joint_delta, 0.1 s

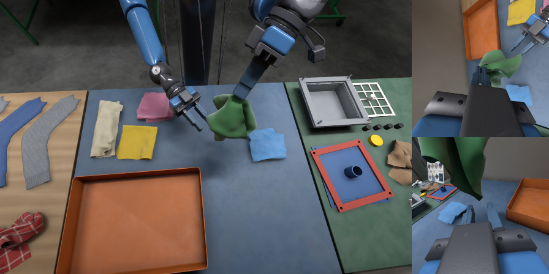R joints -24 -13 85 110 -19 -115, 466 33 166, 72 66 -19, 68 -74 0, 31. L joints -3 2 134 24 -98 -95, 497 102 384, 53 -44 -73, -74 18 -64, 2. Torso joints 841. Base. Camera 738 10 704, -39 5 -92, 0 100 6

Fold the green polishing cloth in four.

R449491506730577294499 L500500500500500500498
